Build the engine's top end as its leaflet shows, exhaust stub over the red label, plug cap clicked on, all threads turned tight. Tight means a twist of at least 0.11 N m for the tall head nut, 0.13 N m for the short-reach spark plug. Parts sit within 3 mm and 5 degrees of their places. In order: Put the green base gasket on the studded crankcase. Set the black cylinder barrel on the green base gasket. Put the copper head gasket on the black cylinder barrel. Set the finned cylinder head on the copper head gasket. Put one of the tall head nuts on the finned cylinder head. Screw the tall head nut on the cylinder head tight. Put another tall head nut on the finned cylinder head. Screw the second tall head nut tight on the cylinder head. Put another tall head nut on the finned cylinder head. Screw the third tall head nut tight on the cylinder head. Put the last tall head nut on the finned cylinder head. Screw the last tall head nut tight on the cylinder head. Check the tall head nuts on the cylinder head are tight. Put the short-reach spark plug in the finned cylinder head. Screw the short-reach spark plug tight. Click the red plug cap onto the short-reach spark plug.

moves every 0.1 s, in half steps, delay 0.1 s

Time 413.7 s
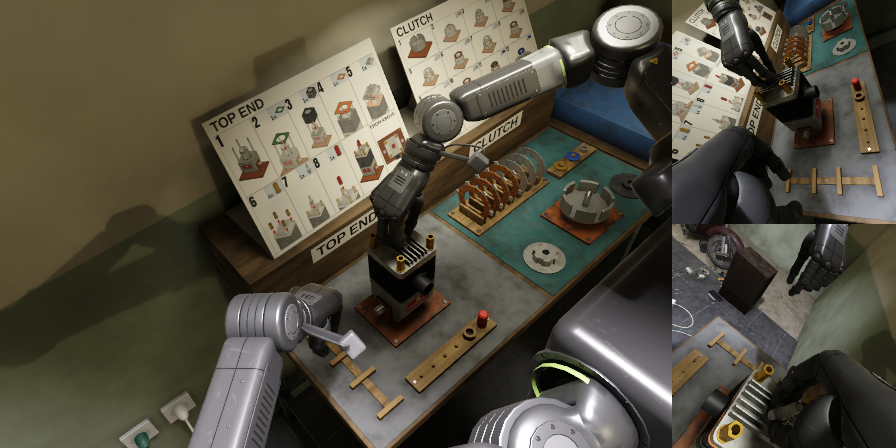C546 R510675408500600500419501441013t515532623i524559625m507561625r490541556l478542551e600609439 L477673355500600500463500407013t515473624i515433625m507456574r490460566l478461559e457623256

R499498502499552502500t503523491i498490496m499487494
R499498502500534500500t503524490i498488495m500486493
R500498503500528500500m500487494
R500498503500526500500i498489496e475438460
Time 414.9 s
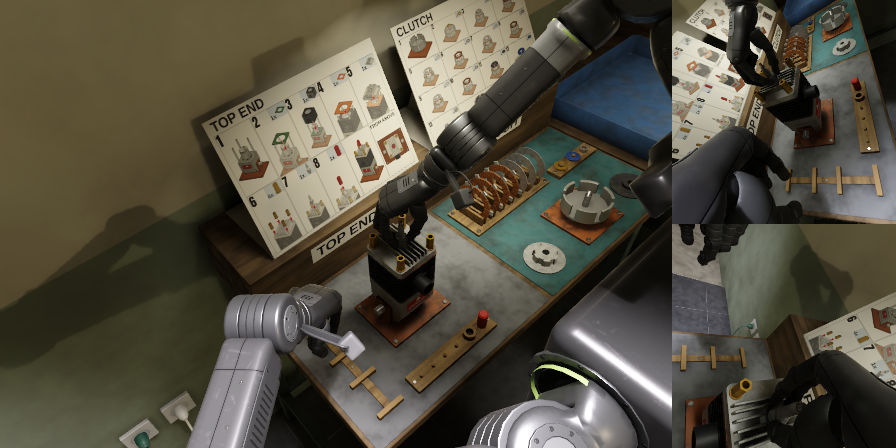C546 R510675407501600500400501506013t515532624i524559625m506562625r490543556l478542551e590573415 L477673354500600500463500407013t515473624i515433625m507456574r490460566l478461559e457622257

R502498504500552503500m500489495
R500498503502556501500t502519493i498491497m500488495
R500498503502572501500t502522492i498489496m499487494e474526507
R500498503500594500500t502525490i498488495m499486493e459548516
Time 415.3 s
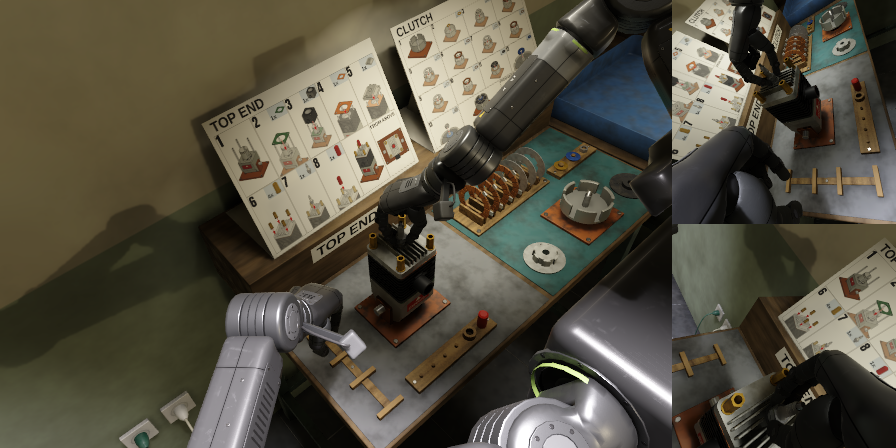C546 R510675407500600500408500540013t515532624i524559625m507561625r490543556l478542551e591578421 L477673355500600500463500407013t515473624i515433625m507456574r490460566l478461559e457622257

R502498504500612500500e443576524
R502498504500624500500m500487494e425582512
R503498502500628500500i497490496
R503498502500630497500
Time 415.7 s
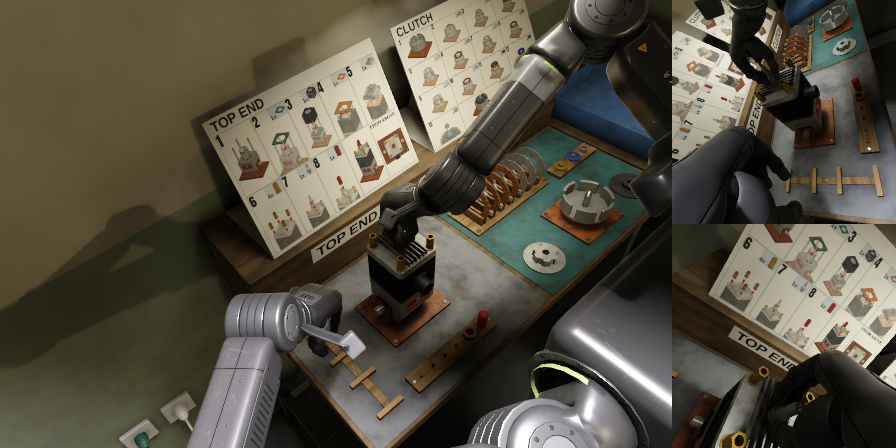C546 R510675408499600500457500590013t515532624i524558624m507561625r490543556l478542551e582589424 L477673355500600500463500407013t515473624i515433625m507456574r490460566l478461559e457623257

R503498502500628497500
R504498501500630500500e429566475
R504498501500614500500e447590494
R506498499500590500500e464594504
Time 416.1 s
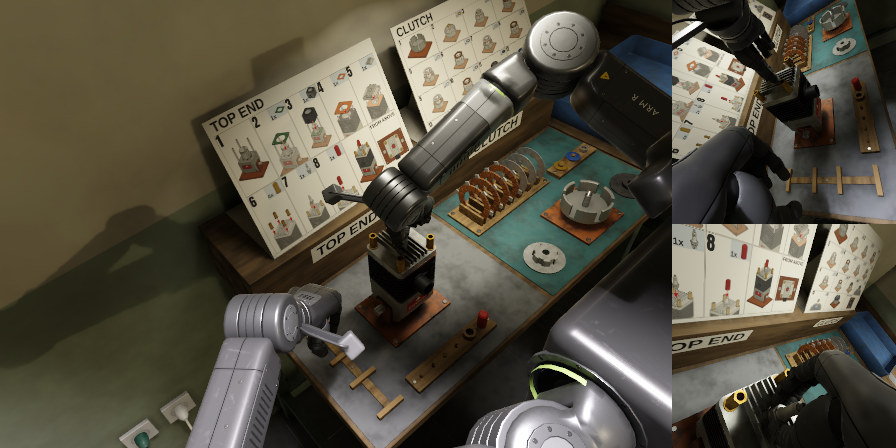C546 R509675408499600500539500592013t514532624i523558625m507561625r490543556l478542551e567598418 L477673355500600500463500407013t515473624i515433625m507456574r490460566l478461559e457622257

R506498499500556497500e479564501
R506498499501528498500t504523491i498491497m499487494
Rt505525490i498490496m499486493
hold
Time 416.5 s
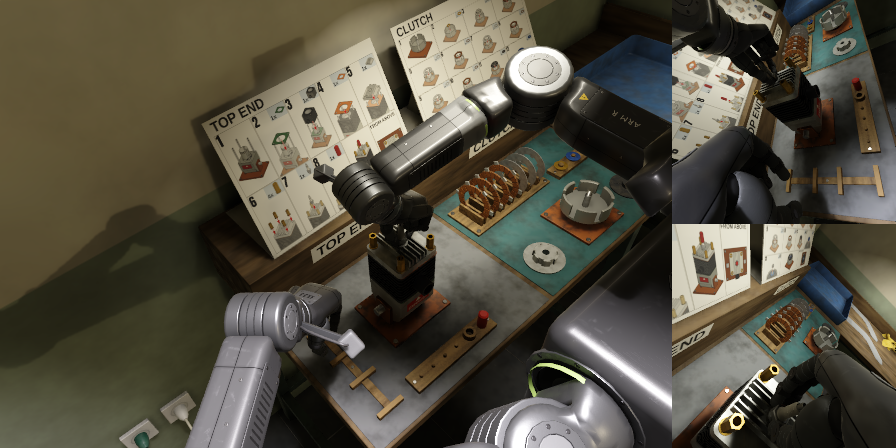C546 R509676408500600500567500574013t514532624i523558625m507561625r490543556l478542551e562611419 L477673355500600500463500407013t515473624i515433625m507456574r490460566l478461559e457623257

Rt504525490
Rt502518494i499492498m499490496 Lt500502500i500498500
Rt500505498i500498499m500497499e500510503
Rt500499500i500501500m500501500 Li500499500
Rt500499500i499502500m500501500
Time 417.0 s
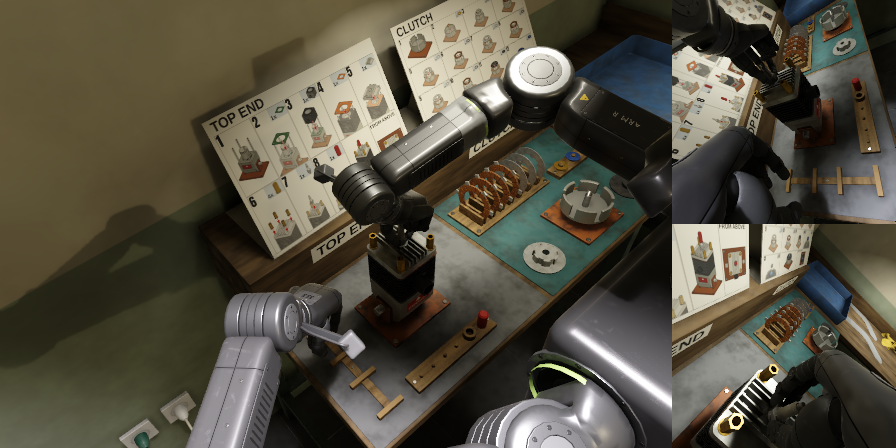C546 R510675408500600500567499574014t515531624i524559625m507561625r490543556l478542551e562611419 L477673355500600500463500407015t514474624i515432625m507456574r490460566l478461559e457623257

Rt500499500i499502500m500502500
Rt500499500i500502500m500503500
Rt500495500i500507500m500506500r500499502l500499501
Rt500492500i500510500m500508500r500499504l501498503
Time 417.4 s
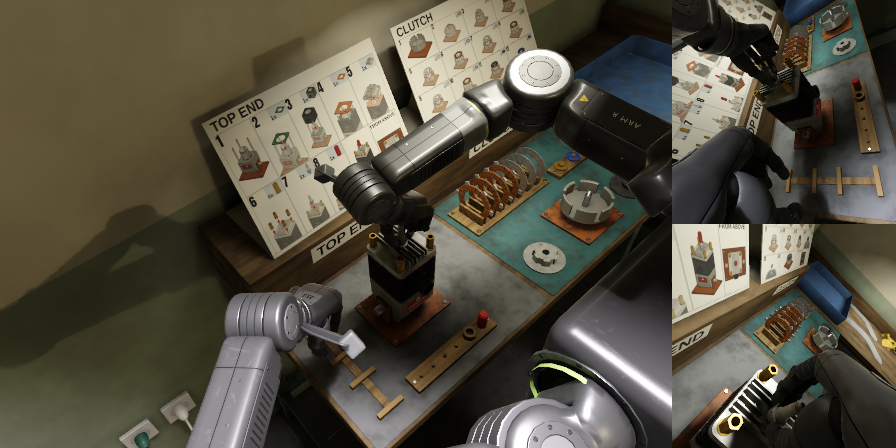C546 R510675408500600500567500574019t515529624i523561625m507564625r490543556l478542551e562612419 L477673355500600500463500407015t514474624i515432625m507456575r490460566l478461559e457623257

Rl501498506
Rt500497500m499503500r500499506l500500504
Rl500500502
R503496500r500499505l500500502
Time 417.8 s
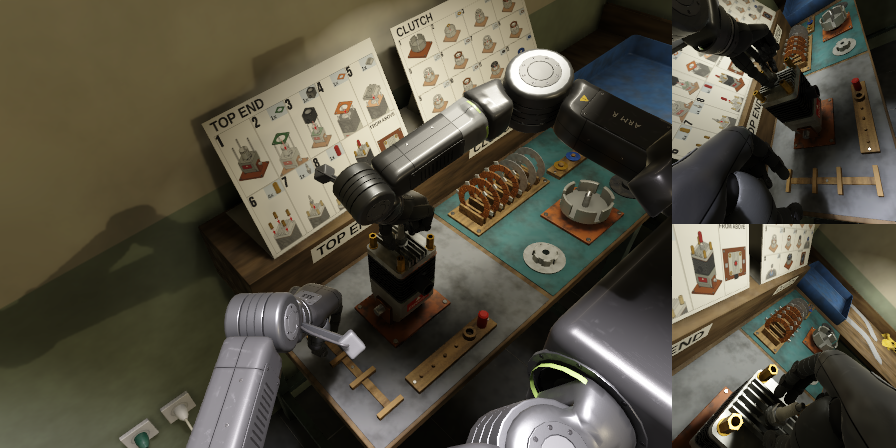C546 R510676408500600500567500574035t515522624i523571625m507571625r490541561l478540556e562612419 L477673355500600500463500407016t514474624i515432625m507456575r490460566l478461559e457623257

R503494500r500500502
R503486500r500500502
R503472500l501500501 L506498502
R503448500l501500501 L511494511500498500500
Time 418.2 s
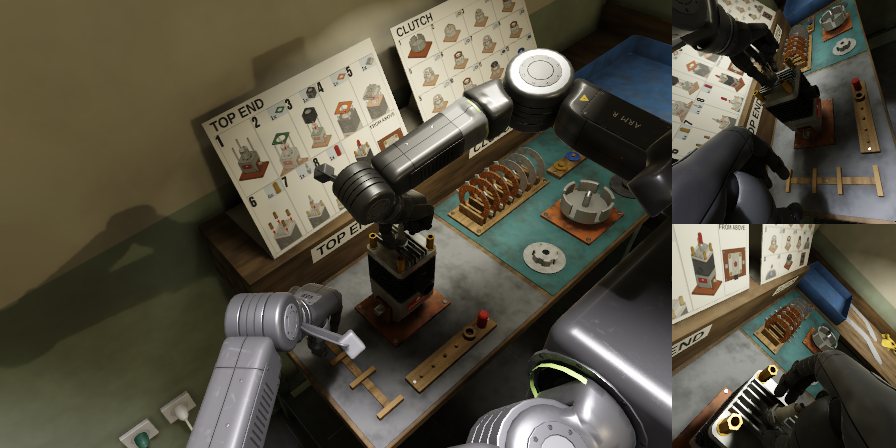C546 R510675408500600500567499574035t515522624i523571625m506571625r490540565l478540558e562612419 L477673355500600500463500407016t514474624i515432625m507456575r490460566l478461559e457623257

R510428497499496502500e512442491 L520490526500496500500
R527424491499484502500l500499501e529412492 L535480550500492500500
R550440481500466500500e546400496 L546474571500490500500
R576484471500446500500l500500501e560408501 L556470587500486500500
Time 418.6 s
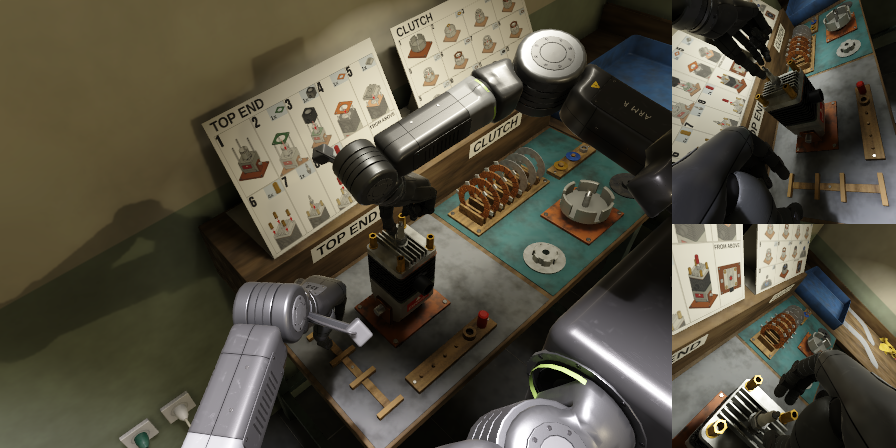C546 R511663407500600500564500577035t515522624i523571625m506571625r490540566l479539559e565602418 L480672359500600500465500406016t514474624i515432625m507456575r490460566l478461559e455620262

R594526464500430497500e564432512 L563468595502482501500e481444615
R602552460498416496500e564466525 L564468596502478501500
R599558458496404492500e560494537 L564466596502476501500
R589566461495398491500e556514542 L562468596500476500500
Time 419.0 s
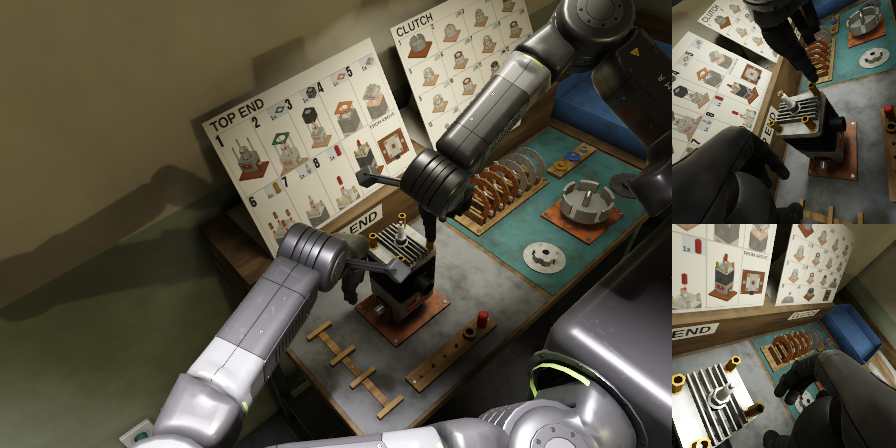C546 R526665401501600500527500596035t515522624i523571625m506571625r490540566l478539560e577589421 L490666377500600500475500403016t514474624i515432625m507456575r490460566l478461559e451610283

R576576465491394488500e553528546 L562466596500478500500
R558594474489394489500e554550555 L562468597500480500500
R542604485487396490500e555566556 L560472592500480500500
R529614492485404496500e562580557 L553490582503484500500
